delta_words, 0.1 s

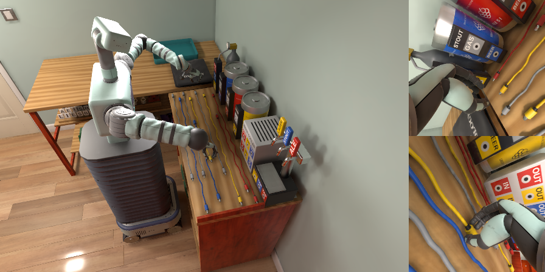R 24 1099 891, 13 95 -29, 97 -6 24, 20, tips 12 23 104, 20 55 105, 5 55 105. L -68 941 1402, -7 95 31, -98 0 -21, 20, tips 13 -23 104, 20 -55 105, 5 -56 105. Base. Camera 1114, -1 72 69, 100 1 0

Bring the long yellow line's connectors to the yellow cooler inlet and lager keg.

R down 3t501500500i500500500m500500500 L right 0 open 1t500500500i500500500m500500499 B500500500
